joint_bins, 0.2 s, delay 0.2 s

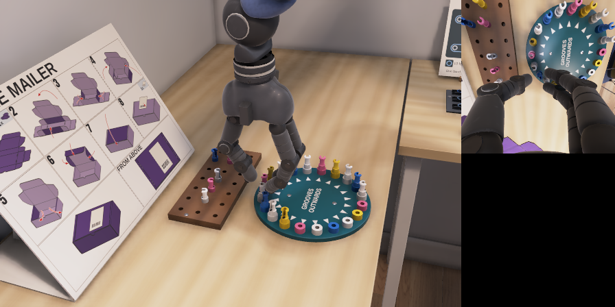R joints 136 23 -122 109 -70 37 -7, 688 -94 78, -3 -5 -100, -100 8 3, 21, tips 0 -23 176, 15 21 178, -15 21 178. Torso joints 312. Base. Camera 477 541 538, 33 -78 -53, -93 -36 -5

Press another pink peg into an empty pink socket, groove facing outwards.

123 132 123 111 123 131 164 36 128 128 128 128 128 128 128 128 128 128 128 128 128
